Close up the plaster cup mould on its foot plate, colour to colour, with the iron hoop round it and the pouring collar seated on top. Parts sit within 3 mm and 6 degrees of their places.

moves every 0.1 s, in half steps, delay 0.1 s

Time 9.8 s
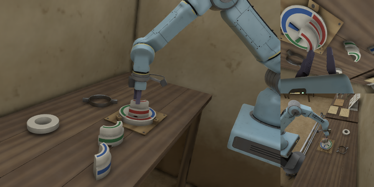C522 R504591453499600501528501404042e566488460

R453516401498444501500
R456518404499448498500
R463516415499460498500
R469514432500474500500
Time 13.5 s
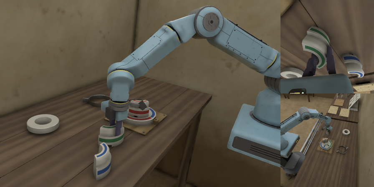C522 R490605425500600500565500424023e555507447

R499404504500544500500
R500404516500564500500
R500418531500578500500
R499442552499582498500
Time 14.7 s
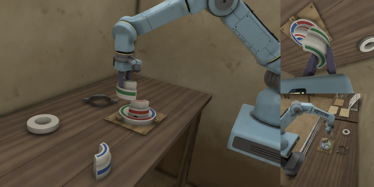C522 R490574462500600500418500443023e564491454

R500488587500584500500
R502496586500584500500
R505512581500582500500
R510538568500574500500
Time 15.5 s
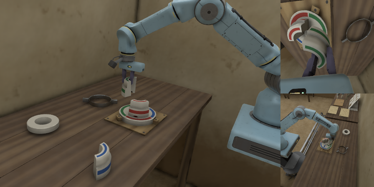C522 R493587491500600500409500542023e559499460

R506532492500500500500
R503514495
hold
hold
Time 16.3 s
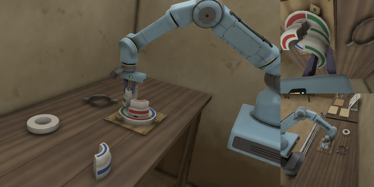C522 R495593488500600500410500543023e558500459

R514508482499500498500
R511508487
R508510490
R502512493
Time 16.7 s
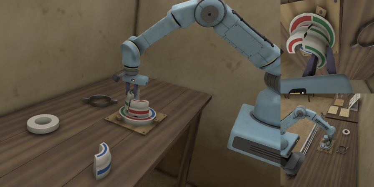C522 R497595485500600500409500542023e559499457

R501512498
R500512500
R500512500
R500512500
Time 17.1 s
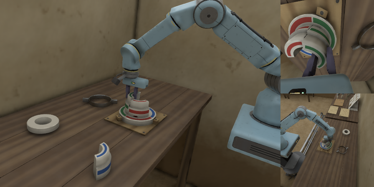C522 R498599484501600500409500542023e558500457

R500510500
hold
R500502500
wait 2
R500502500500500500511
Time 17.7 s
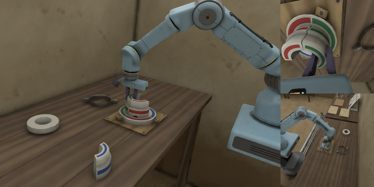C522 R498600484501600500409500542023e557501457

hold
hold
hold
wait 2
R498476501
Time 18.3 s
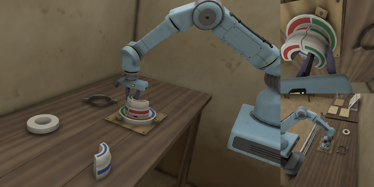C522 R497600484500600500409500542035e557501457

R496448501
R498426501
R500422500
R500432500
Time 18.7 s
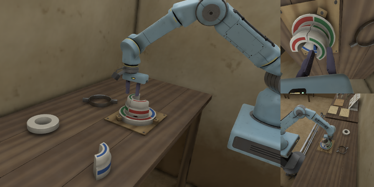C522 R497588485500600500409500542035e562494456

R500450500
R501478502
R499492502
hold
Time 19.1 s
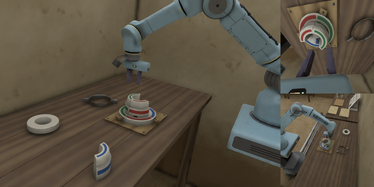C522 R497580485501600500410500543035e564491456

hold
hold
B500506500
B500515500
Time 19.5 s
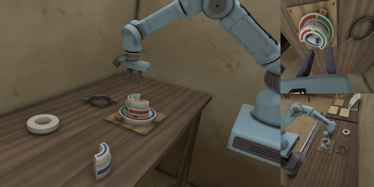C522 R497579484500600500410500543035e563491455

R499502496 B500526500
B500536500
B500546500
B500553500
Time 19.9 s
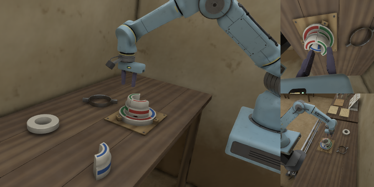C522 R491580474500600500410500543035e559491447

B500558500
B500561500
B500564500
B500564500
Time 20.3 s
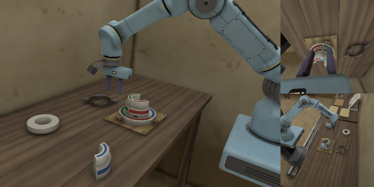C522 R476580448501600500410500543035e542491420

B500562500
B499558500
B499552500
B501546500
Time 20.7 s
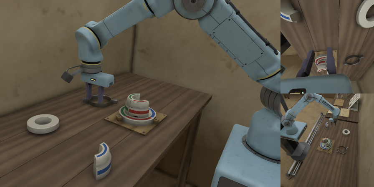C522 R463580426501600500410500543035e529491397

B501537500
B499527500
B499516500
B500507500
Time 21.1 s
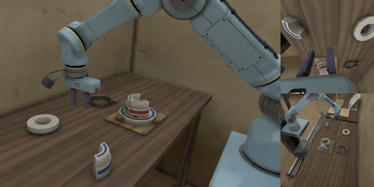C522 R457580415501600500410500543035e524491387

hold
hold
hold
hold
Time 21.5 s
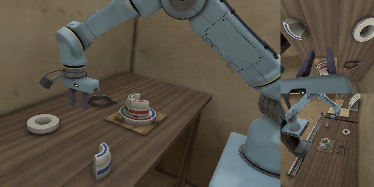C522 R456580415501600500410500543035e523491386

hold
R515510488500496500507
R532520473500490500500
R550530456500480500500
R564540444500472500500
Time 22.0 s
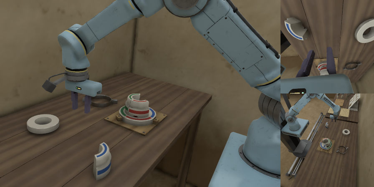C522 R460582412501600500408500539035e524490384

R569542440500470500500
R567540441500470500500
R559536449500476500500
R547528459500486500500
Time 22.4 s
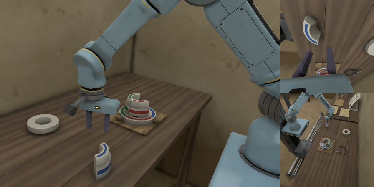C522 R474591399500600500402500518042e530484379

R534520472500494500500
R522512482
R510506491
hold
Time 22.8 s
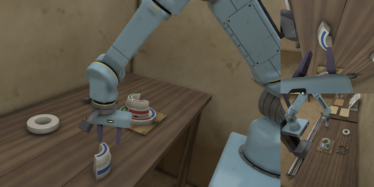C522 R482596392500600500401500511042e532482376

hold
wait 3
R501500502
hold
hold
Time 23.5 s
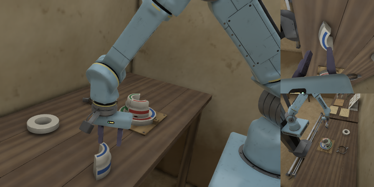C522 R482596392500600500401500512042e532482377

hold
R496508499
R491516496
R491526496
R493532498
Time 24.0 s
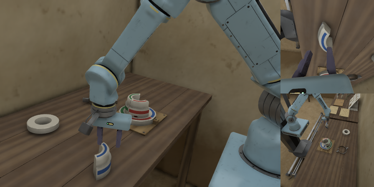C522 R481598392500600500401500512042e530484376

R498538501
R500538500
R502530499
R500520500
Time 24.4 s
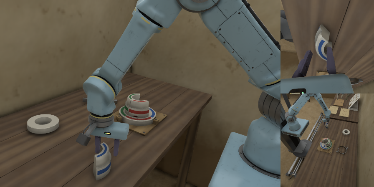C522 R480605392500600500401500512042e526488377

R500512500
hold
hold
R500498500500500500460
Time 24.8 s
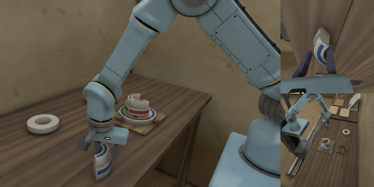C522 R480608392500600500401500512042e525490377

R500498500500500500460
R500500500500500500460
hold
hold
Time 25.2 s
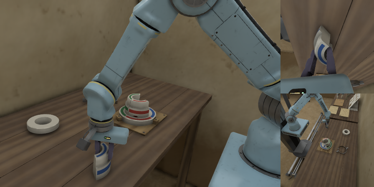C522 R480608392500600500401500512024e525490377

hold
hold
hold
R500474500
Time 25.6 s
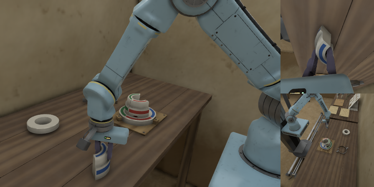C522 R480608392500600500401500512023e525490377

R501444502
R506412513500496500500
R512392528500492500500
R524392552500488500500
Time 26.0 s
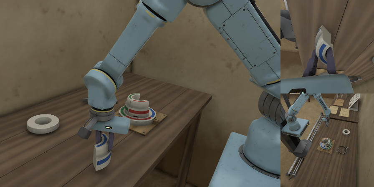C522 R481594394500600500400500509023e534479378

R536410575500484500500
R546442597500484500500
R552468610500484500500
R554486618500482500500
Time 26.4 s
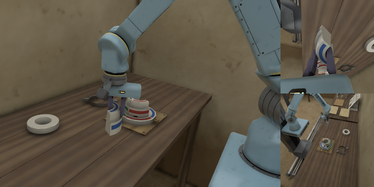C522 R490577412500600500400500498023e545470390

R556496620500482500500
R556498618500482500500
R555498616500482500500
R556498618500482500500
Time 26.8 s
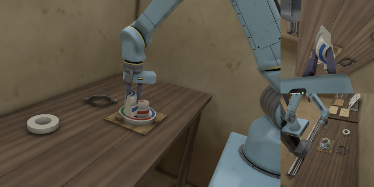C522 R502576438500600500401500484023e550468405

R556498620502482499500
R554498616502482499500
R554496616500482500500
R556498618500484500500
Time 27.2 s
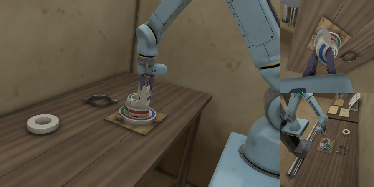C522 R514576464500600500404500471023e554470421

R553504614500484500500
R540528603502486499500
R522552583502488499500
R495564536
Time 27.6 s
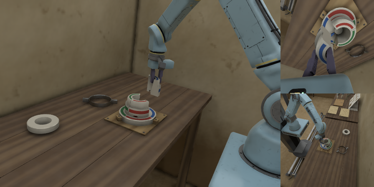C522 R523578485500600500408500461023e556475432

R476562494500498500500
R471546475
R480528478
R491512490
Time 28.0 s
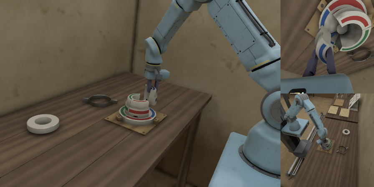C522 R520592487501600500409500458023e550483439

hold
hold
R496502493
R492504486
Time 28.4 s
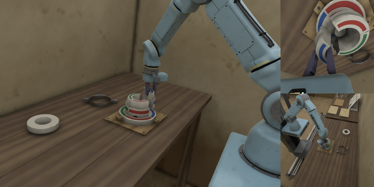C522 R519593486500600500409500458023e549483438

R489506482499500502500
R487508483
R490510486
R491510490
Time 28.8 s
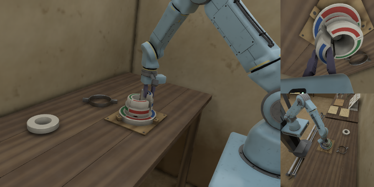C522 R516595483499600499409499458023e548484438

R495512495
R498512499
R500512500
R500512500
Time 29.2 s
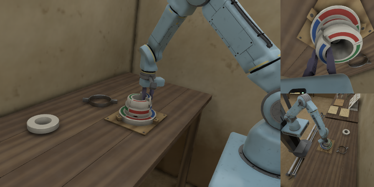C522 R516598482499600499409499458023e547485438

R500512500
R500510500
R500506500
hold
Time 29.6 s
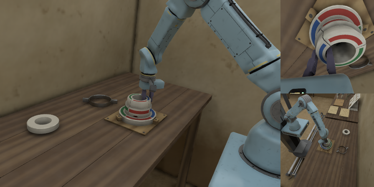C522 R516600482499600499409499458023e546486439

hold
R500500500
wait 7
R500500500500500500511
hold
hold
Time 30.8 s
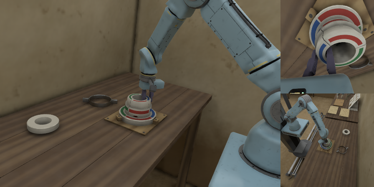C522 R516600482499600499409499458027e546486439

hold
hold
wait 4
R502500499
hold
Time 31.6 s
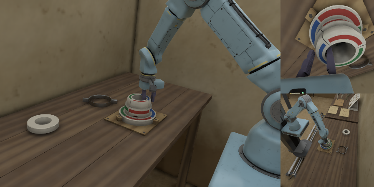C522 R516600482499600499409499458034e546486439

hold
R500496500
R498476499
R494452502500498500500
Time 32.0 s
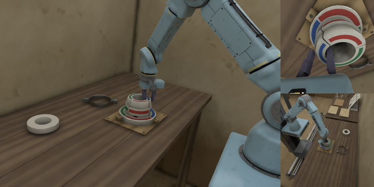C522 R516599482499600499409499458034e546486439

R481434513500480500500
R466434528500458500496
R446472545500438500500
R431518560500424500500
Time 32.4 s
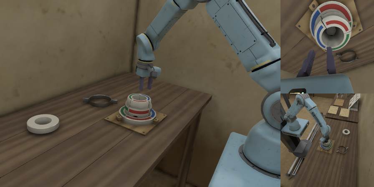C522 R508586487500600499425499434030e549484439

R424550566500418500500
R428556563501416502500
R433556559502420501500
R434556557502424501500
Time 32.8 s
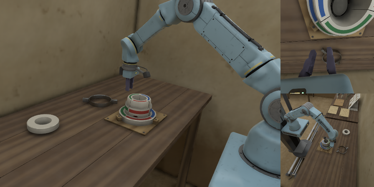C522 R493597501501600500478500403030e542504452

R442554548501442502500
R451550542501460502500
R466540528501480502500
R481530515
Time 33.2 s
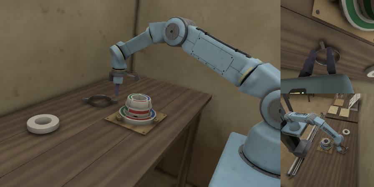C522 R482607510501600500510500400030e537524459

R493516506
hold
hold
hold
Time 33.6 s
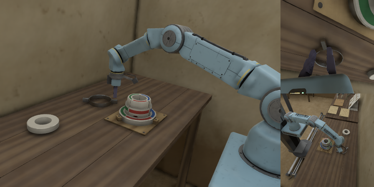C522 R481609511500600500510500400030e536527459

hold
R501510502500502500500
R503522503
R502532501500502500500
R500534500
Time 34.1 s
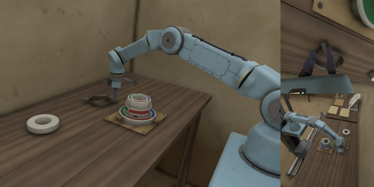C522 R482613511500600500508500400030e536529460

R500530500
R501522502
hold
R500504500
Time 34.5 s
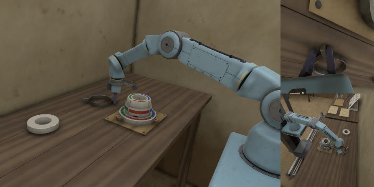C522 R482618511500600500508500400030e536532461

hold
R499500498500500500470
hold
R500500500
hold
